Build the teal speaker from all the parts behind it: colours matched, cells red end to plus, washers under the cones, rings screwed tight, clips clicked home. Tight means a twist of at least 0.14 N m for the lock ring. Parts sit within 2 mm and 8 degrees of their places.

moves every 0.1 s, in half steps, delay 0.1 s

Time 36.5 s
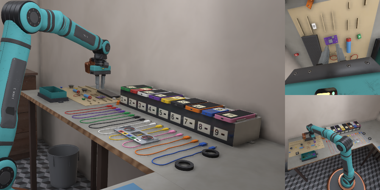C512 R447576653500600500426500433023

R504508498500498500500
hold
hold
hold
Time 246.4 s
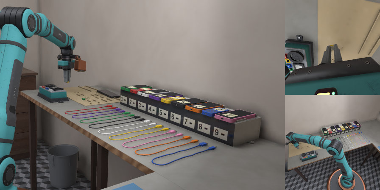C512 R392574685500600500551499586011

R439470363499532502500
R439468363499532502500
R440470368497530501500
R448484382498528499500
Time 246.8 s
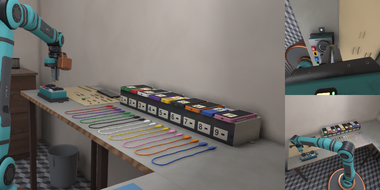C512 R380568658500600501570499572011

R455502404498522499500
R471520438499516502500
R483528467499508502500
R493522488
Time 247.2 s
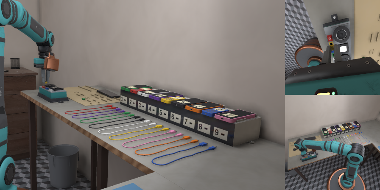C512 R373569642500600500579500562011

R498510496
hold
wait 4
R499500497503500499500
R499502497507500497500
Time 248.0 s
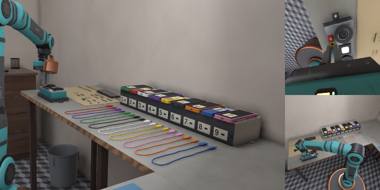C512 R372572641500600500579500561011

R499508497512500496500
R499510497516500494500
R499510497516500494500
R498508499512500496500
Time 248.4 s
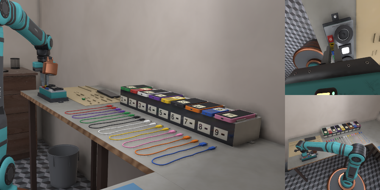C512 R372573641502600506579495561011

R498506499507500497500
hold
R501500496
R499500494
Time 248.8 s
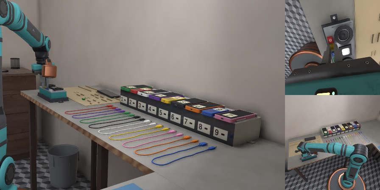C512 R372575641504599511579490561011

R498500492
hold
R499498494493500503500
R498500496487500506500
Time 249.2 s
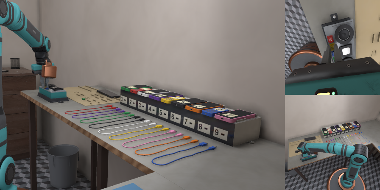C512 R373575641504599512579489561011

R498500499481500507500
R497500501481500507500
hold
hold
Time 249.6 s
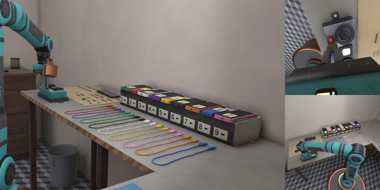C512 R373575641501600503579498561011

hold
R498506499500500500500
R498516499
R498524499
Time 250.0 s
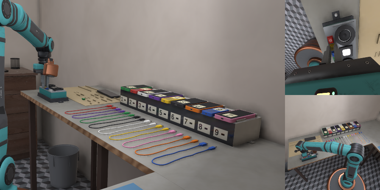C512 R373576641500600500579500561011

R498528499
hold
hold
R498518499
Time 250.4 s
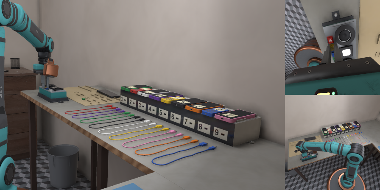C512 R373576641500600500579500561011

R498508499
R498500499
R498492499
R498490499
hold
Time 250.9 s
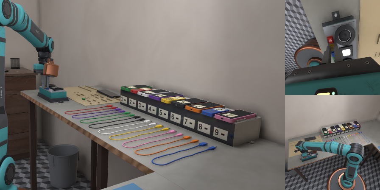C512 R373576641500600500579500561011

hold
hold
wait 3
R498498496
R498500496500500500510
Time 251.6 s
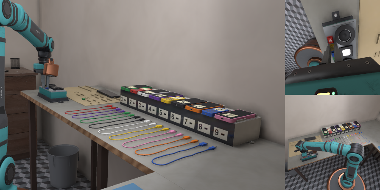C512 R373576641500600500579500561011

R498500496500500500506
hold
hold
hold
R498498499
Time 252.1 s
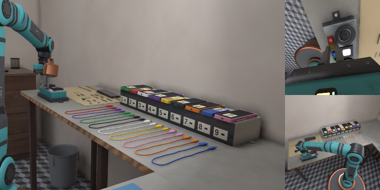C512 R372576641500600500579500561017

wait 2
R501484498
R508468498500498500500
R532450495500494500500
R563448491500490500505
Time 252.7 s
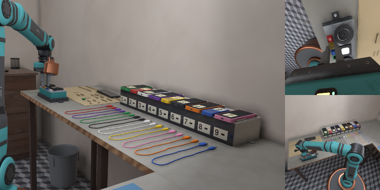C512 R373574641500600500579500562017

R600464486501484498500
R625484484501480498500
R640500484501476498500
R645506482502476501500
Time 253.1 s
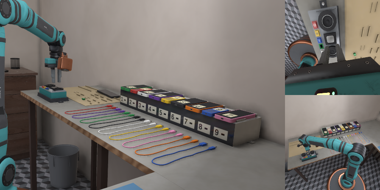C512 R392567639500600500572500570022

R645508482501476498500
R638512482501476498500
R617532485501480498500
R589554488501484498500
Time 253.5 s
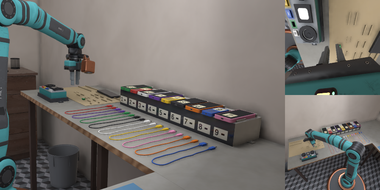C512 R417569637499600501560500580022

R552562493
R522550495
R504528498
hold
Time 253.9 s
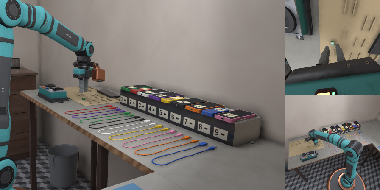C512 R426579636499600501556499583022

hold
hold
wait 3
R499512497
R499526497498500499500
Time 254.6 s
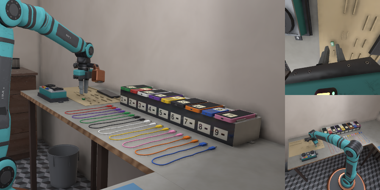C512 R426580636500600501556499583022

R499536497
R498534499
R498522499
R499512497
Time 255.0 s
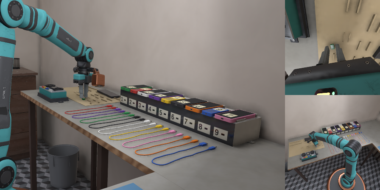C512 R427587636500600500556500583022

R499504497
hold
hold
R498496499500500500478
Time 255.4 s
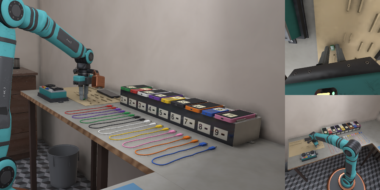C512 R427588636500600500556500583022

hold
hold
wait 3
R499484497
R498464496
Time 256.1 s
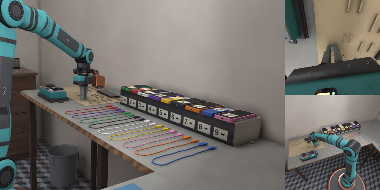C512 R427588636500600500556500583011

R495432497
R488410497500502500500
R458408494500508500500
R424426491500516500500
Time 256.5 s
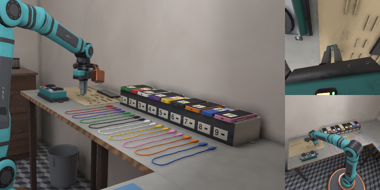C512 R426578636500600500556500583011

R387456486500522500500
R368478486500524500500
R358494484499526502500
R358496484501526503500
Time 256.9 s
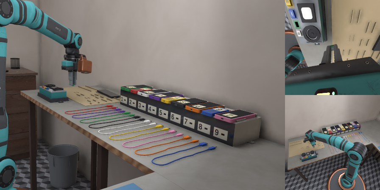C512 R412569634501600500564499577011

R372500484501526503500
R393502485501520503500
R427514491499514502500
R458522494
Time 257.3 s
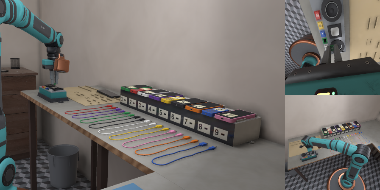C512 R388568632501600500576499565011

R483518496
R494508498
hold
hold
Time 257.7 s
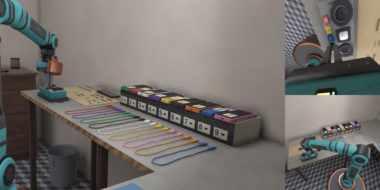C512 R380572631500600500579500562011

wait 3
R499500497504502498500
R499504497508502498500
R499508497514500497500
R498510499518500495500
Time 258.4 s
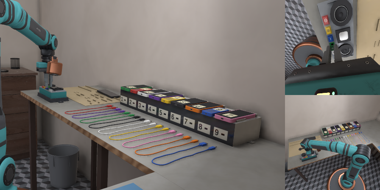C512 R380572631501600501579499561011

R498510499516500494500
R498508499513500494500
R500504500507500497500
R498502499
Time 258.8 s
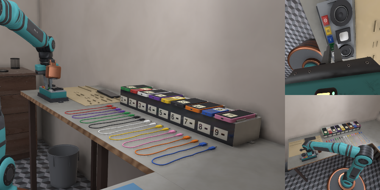C512 R380574631503599510579491561011

R498502496
R497500493
R498500492
R498500492
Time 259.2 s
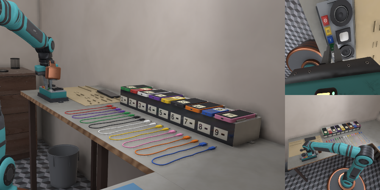C512 R380575631504599512579489561011

R499500494493500503500
R498500496487500506500
R498502499481500507500
R498500499480500506500
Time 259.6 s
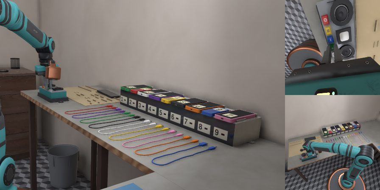C512 R381575631503600509579492561011

R498498499
R498498499
R498498499499500502500
hold
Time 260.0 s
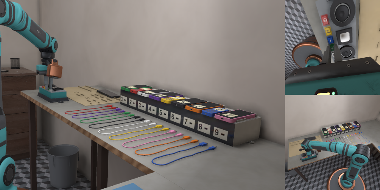C512 R381576631501600500579499561011

hold
R498508499
R498518499
R498524499
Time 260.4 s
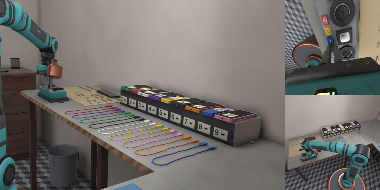C512 R381576631500600500579500561011

R498530499
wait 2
R498520499
R498510499
R498500499
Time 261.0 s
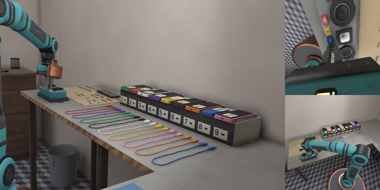C512 R381576631500600500579500561011

R498492499
hold
hold
hold
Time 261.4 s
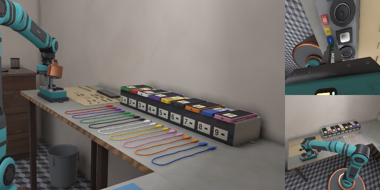C512 R381576631500600500579500561011

hold
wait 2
R497496498
R497500498500500500510
R499500497500500500506
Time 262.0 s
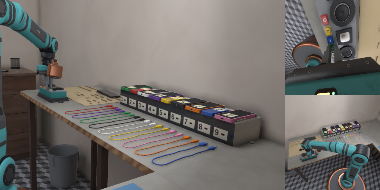C512 R381576631500600500579500561011

hold
hold
R498498499
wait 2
R499486497
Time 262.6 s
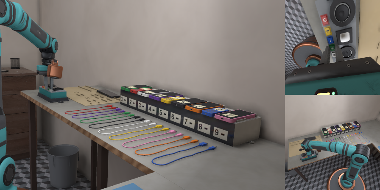C512 R381576631500600500579500561017

R501470498
R513446506
R531432518501500498540
R560448537500502500540
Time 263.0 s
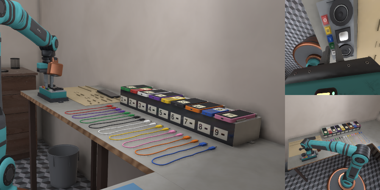C512 R381572631500600500579500561017

R583474552500502500539
R605502566
R614510570499502497500
R617514569
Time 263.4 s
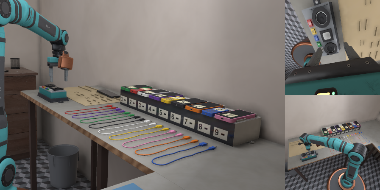C512 R395566640500600500579501561071

R617514569499504497500
R619516570
R618516572
R618516572501502498500
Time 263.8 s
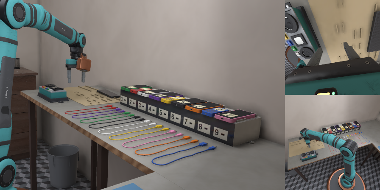C512 R416568653500600499580500560071

R618514572
R618514572501502498500
R613514569501502498500
R599516560
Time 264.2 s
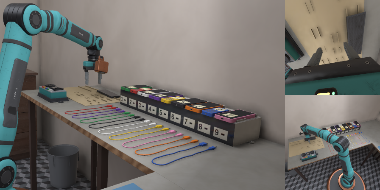C512 R438572667500600499581500559071

R581516548499502497500
R551520531
R528522516501502498500
R509516504
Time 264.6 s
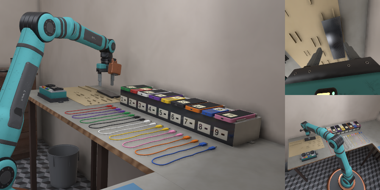C512 R453575677501600498581500558071

hold
hold
hold
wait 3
R501500496502500501500
